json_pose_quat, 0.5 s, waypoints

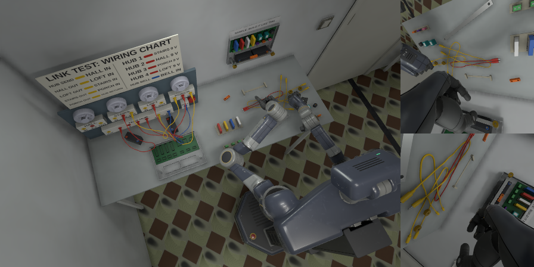R 591 -269 170, 58 -75 -32, 72 66 -22, 13, tips 17 26 107, 18 65 108, 6 43 74, -10 40 66, -21 40 59. L 608 5 279, 92 18 -36, 18 61 77, 11, tips 16 -28 124, 16 -65 124, 6 -43 73, -10 -40 66, -21 -39 59. Base. Camera 90 488 1474, 34 -10 -93, -34 -94 -3
{"right": {"position": [0.591, -0.269, 0.170], "rotation": [0.489, 0.272, 0.767, -0.314], "gripper": 0.013, "thumb": [0.017, 0.026, 0.107], "index": [0.018, 0.065, 0.108], "middle": [0.006, 0.043, 0.074], "ring": [-0.010, 0.040, 0.066], "little": [-0.021, 0.040, 0.059]}, "left": {"position": [0.608, 0.005, 0.279], "rotation": [0.474, 0.310, 0.763, 0.311], "gripper": 0.011, "thumb": [0.016, -0.028, 0.124], "index": [0.016, -0.065, 0.124], "middle": [0.006, -0.043, 0.073], "ring": [-0.010, -0.040, 0.066], "little": [-0.021, -0.039, 0.059]}, "base": [0.000, 0.000, 0.000]}

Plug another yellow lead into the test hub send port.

{"right": {"position": [0.604, -0.277, 0.144], "rotation": [0.353, 0.547, 0.726, -0.223], "gripper": 0.010, "thumb": [0.018, 0.030, 0.106], "index": [0.018, 0.064, 0.108], "middle": [0.006, 0.044, 0.074], "little": [-0.021, 0.039, 0.059]}, "left": {"position": [0.613, 0.009, 0.281], "rotation": [0.597, 0.477, 0.541, 0.352], "gripper": 0.016, "thumb": [0.015, -0.025, 0.125], "index": [0.015, -0.068, 0.125], "middle": [0.007, -0.043, 0.074], "ring": [-0.010, -0.040, 0.065]}}
